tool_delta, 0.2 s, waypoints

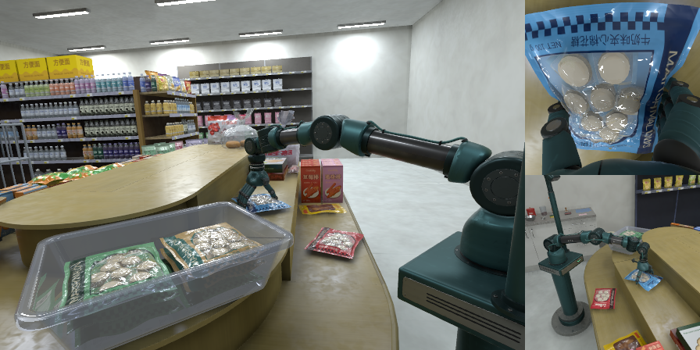R -31 370 1204, 0 100 2, -93 1 -38, 126, tips 0 -75 143, 35 79 142, 12 78 143, -12 78 143, -35 80 142. Camera 534, -1 20 98, 100 4 0

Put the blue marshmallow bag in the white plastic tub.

R500502500498500499481t500521507i500489505m500490505r500490505l500490505
